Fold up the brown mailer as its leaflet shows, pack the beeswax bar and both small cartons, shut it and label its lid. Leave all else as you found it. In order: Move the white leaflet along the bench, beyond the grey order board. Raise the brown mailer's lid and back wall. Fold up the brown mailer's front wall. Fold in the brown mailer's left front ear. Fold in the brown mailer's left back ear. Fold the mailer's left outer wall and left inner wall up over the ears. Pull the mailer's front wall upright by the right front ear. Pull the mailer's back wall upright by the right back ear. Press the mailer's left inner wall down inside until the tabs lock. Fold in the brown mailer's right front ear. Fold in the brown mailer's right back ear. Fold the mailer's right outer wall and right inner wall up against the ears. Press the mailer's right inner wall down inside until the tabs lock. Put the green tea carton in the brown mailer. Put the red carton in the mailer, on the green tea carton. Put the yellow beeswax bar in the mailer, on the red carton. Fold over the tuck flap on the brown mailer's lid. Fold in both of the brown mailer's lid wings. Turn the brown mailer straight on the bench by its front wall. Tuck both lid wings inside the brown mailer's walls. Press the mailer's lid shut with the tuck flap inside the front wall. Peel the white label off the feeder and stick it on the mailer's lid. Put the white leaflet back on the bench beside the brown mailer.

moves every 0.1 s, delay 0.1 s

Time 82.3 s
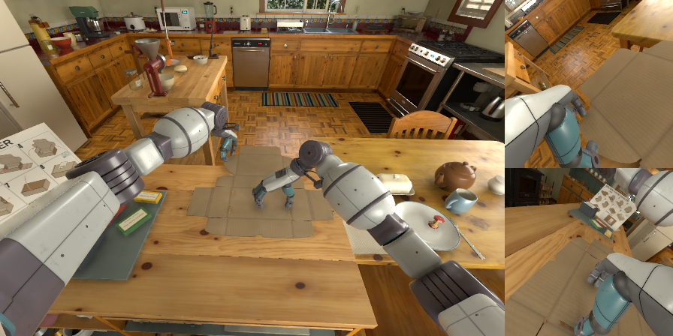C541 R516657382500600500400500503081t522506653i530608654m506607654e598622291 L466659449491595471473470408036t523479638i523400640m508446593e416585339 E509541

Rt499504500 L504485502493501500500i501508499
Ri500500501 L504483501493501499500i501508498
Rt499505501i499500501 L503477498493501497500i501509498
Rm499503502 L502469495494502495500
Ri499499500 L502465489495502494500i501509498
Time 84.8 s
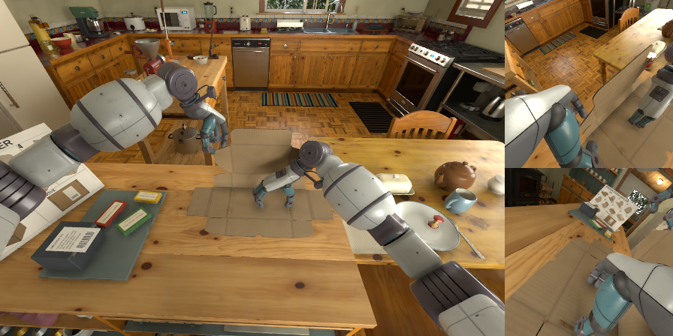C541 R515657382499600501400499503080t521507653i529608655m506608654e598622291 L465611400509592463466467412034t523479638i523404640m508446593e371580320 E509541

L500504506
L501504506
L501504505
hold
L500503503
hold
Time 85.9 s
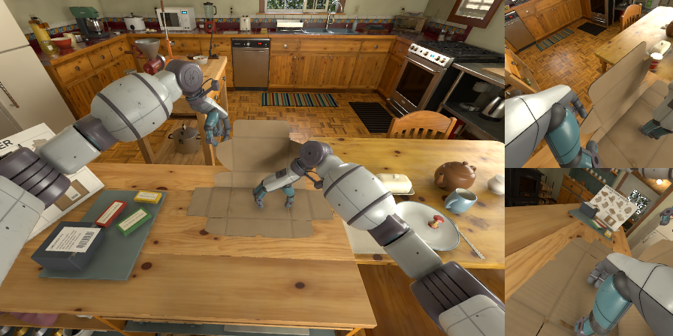C541 R515656382499600501400499503080t522508653i529608655m506609654e598622291 L465614416509590458465463414034t523480638i523405640m508446593e380578327 E509541

R505519500499503501500 L496521545500499495500
R511516500498508501500 L492518534501499495500
R518512501498514501500 L489513523502499494500i500501501
R525507501499518501500t501501501m498497501 L486509514503498494500
R528503500499520500500t502495501m498494501 L485507508503498494500i500500501
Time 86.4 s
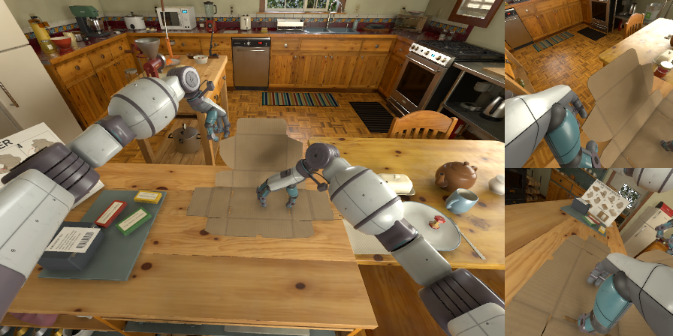C541 R520656381498600500401498517072t519519653i529608655m506615656e601623287 L462622432518588457462466414034t523479638i523405640m508446593e393579332 E509541

R528498499499520500500t502490501m499494500 L485507505502499494500i500499500
R527494499500520500500t502490500m500496500 L485507505501499494500i500499499
R525491500500520500500m501498499 L484507505501498494500
R524491499500520500500m501500499 L483508505501498494500
R523492499500519500500t500499500 L484511505501498493500
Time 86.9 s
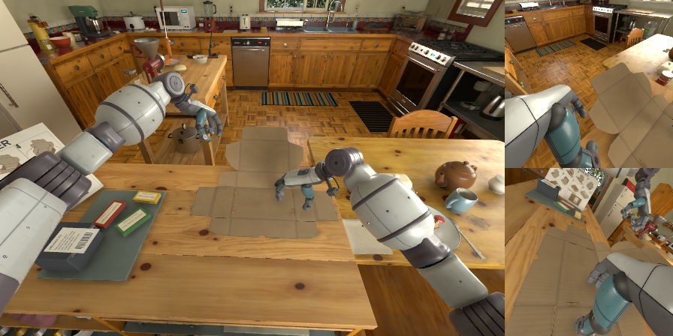C541 R534652381498600500414498551079t522508653i529608655m505608655e611625276 L454624435529587461461473412034t523480638i523405640m508446593e388582329 E509541

R523495499499518500500 L487511506501498491500
R523498501499518501500 L491515506500497489500
R521503501499517501500 L494517507500496487500
R520507501499516502500 L497521508500496484500
R519509501498516503500 L499522509500495482500
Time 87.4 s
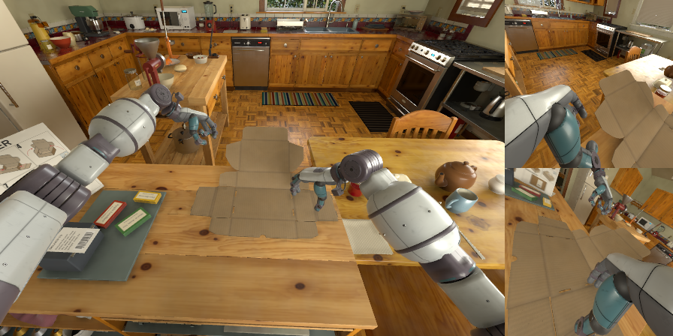C541 R545650382497600500435498576080t521508653i529608655m506608655e617626268 L450630438547581464461482410034t523480638i523404640m508446593e387588326 E509541

R518511501498516503500 L501524508499495481500
R518511501498515503500 L501524508499494481500
R518511501498515503500 L502524508499494481500
R519511501498515502500 L501525508499494482500
R518511501498515502500 L502524508499495482500
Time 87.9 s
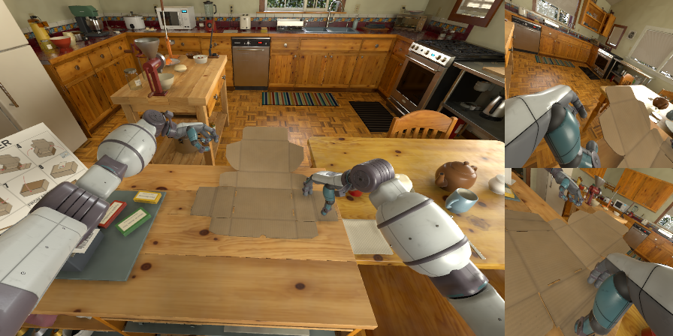C541 R555655382490599498459498591080t521508653i529608655m506608655e618629261 L452640443574559469466493406034t523479638i523404640m508446593e394599324 E509541

R519510501498516503500 L502524509500495481500
R514509500499512502500 L502519506500496486500
R508509500 L502511503499498494500
L501502502
hold
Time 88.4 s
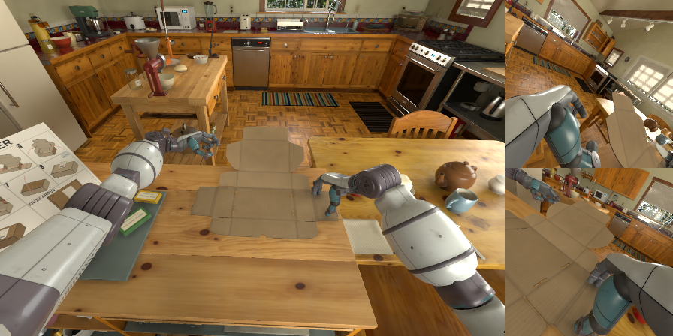C541 R561656384486599500477497597080t522508654i529608655m507609654e619632256 L453647447588541474471500404034t523479638i523404640m508446593e406603327 E509541

Rm498499501
Rt498500500
hold
Rm498499501 L501500499
Rt498500499
Rm497499501 L501500500
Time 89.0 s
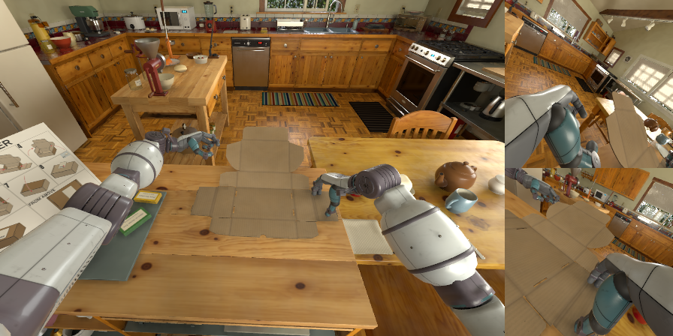C541 R561656384486599500477497597080t522508654i529608655m507609654e619632256 L453647446587541473471500404034t523479638i523404640m508446593e406603327 E509541

hold
hold
hold
R502511500497501500500m498499501
R502514499t499500501
R502517499t499501501
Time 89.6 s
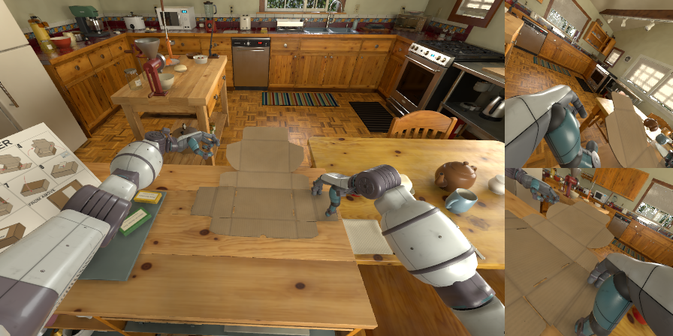C541 R561656384486599500477496597080t521507653i529608655m505608654e619632256 L453647446587541474471500404034t523479638i523404640m508446593e405604327 E509541

R502520499
R502523499m499499501
R502525499
hold
R502525498
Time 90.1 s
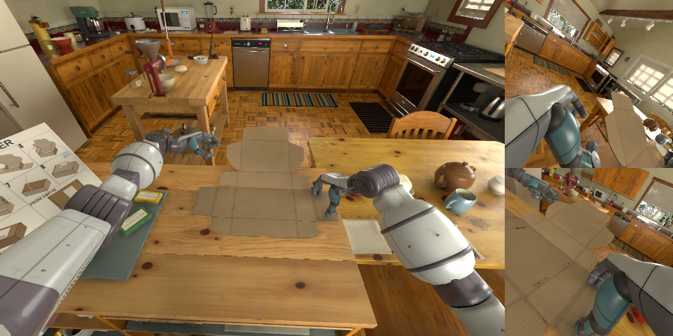C541 R562656385487599500477497597081t521507653i529608655m506608654e619632258 L453647446587541474471500404034t523479638i523404640m508446593e406604328 E509541

Rt499502500m498499502
Rm498499503
L503501504
R502526498 L515506505
R502527498 L529511507
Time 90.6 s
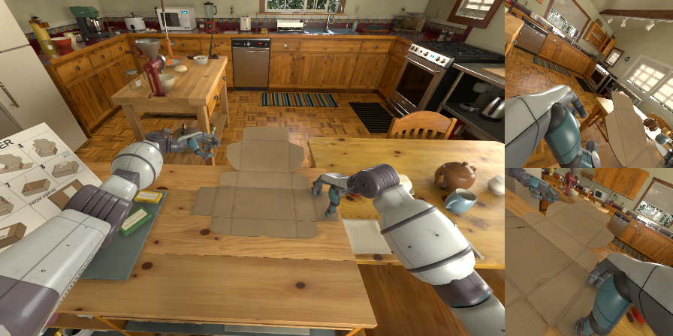C541 R562656385487599500477497597080t521507653i529608655m506608654e619632258 L454647446587541474471500404034t523480638i523404640m508446593e406604328 E509541

L538510505500501500500e514504503
R503527499t500502501m498499503 L540503502
L538496499
Rt499503501m498500503 L537493496
L535489491
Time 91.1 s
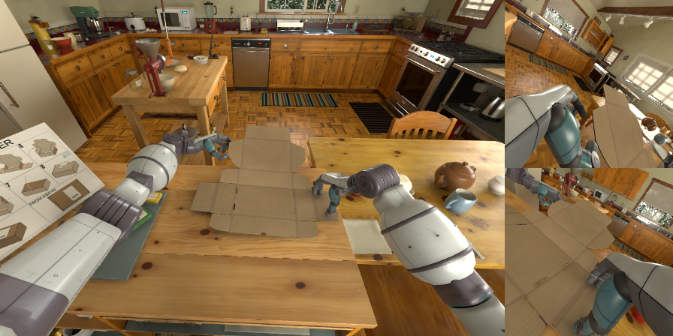C541 R562656385487599500478497597081t522507653i529608655m505607654e619632258 L472648446587541473470500405034t523479638i523404640m508446593e411608327 E509541

L531486485t501500500
Rt498504500m499501502 L525484480500500500500
L522484477500501501500e476511482
Rm499502502 L514487473501503503500e472505483
Rm499502503 L508492469502505505500t501500500
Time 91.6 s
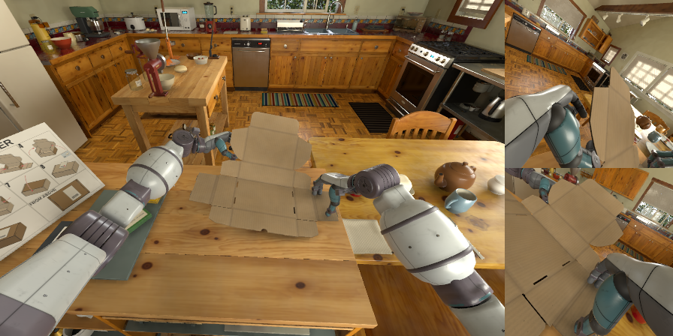C541 R562656385487599500478497597080t522507653i529608655m506608654e619632258 L486640435586543472469500405034t523479638i523404640m508446593e403616318 E509541

L504501468502507508500
Rt498505500 L504509469503509510500
L505514471505510511500
L505519472506510512500
L505519472506506514500
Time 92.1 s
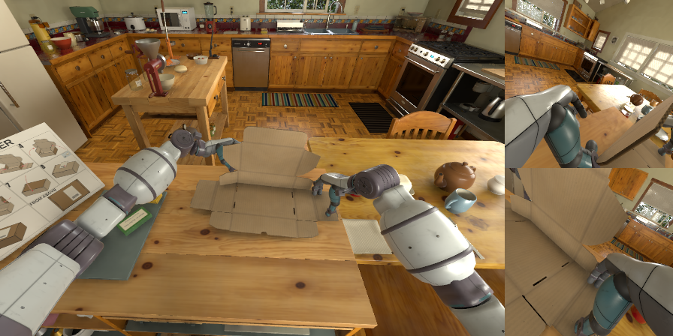C541 R562656385487599501478496597080t521507653i529608655m506608654e619632258 L486642417573559464455501411033t523479638i523404640m508446593e391616311 E509541

Rm498503503 L504517472507503515500
L503515473507500515500t503501500e471491486
Rt499506501m498503502 L502515477507498513500
Ri501501500 L503511487504498508500
Rt503507501m498504502 L503507496
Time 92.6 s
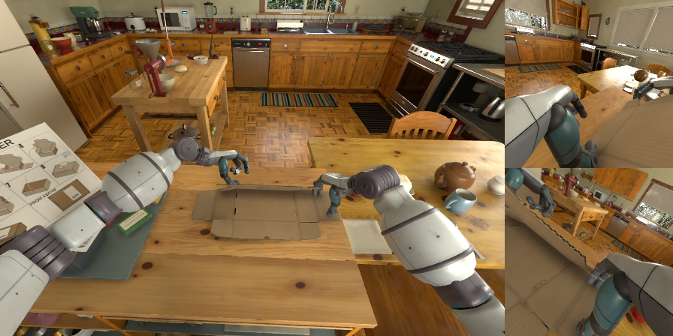C541 R562656385487599501477496597081t517506653i529607655m506607654e619632257 L485650403554578470452500413033t521479638i523404640m508446593e379613305 E509541

Rt505507501 L503504502500499501500t505501501
Rt506507501
R501528499t507508501i500502500
Rt508508501m497504503 L503506504t505501500
Rm497505503 L503509504
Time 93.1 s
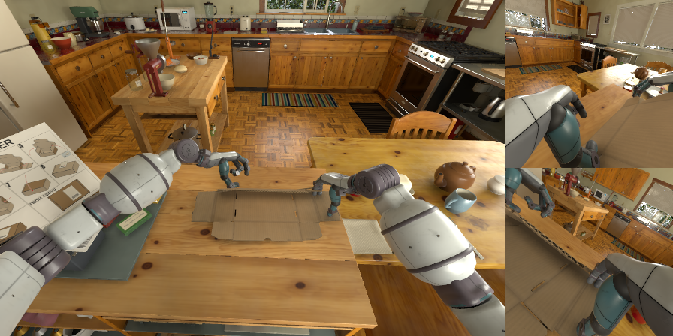C541 R562656385488599500477497597081t517506653i530608655m507608654e619632258 L485650402553579471451500413034t523479639i523404640m508446593e377613304 E509541

Rt509508501m496505503 L503510503
Rt510509501 L503509503
Ri500499500 L502508504
Rt511509501i500499500 L502509505t501501500
Rt511509501 L502509505
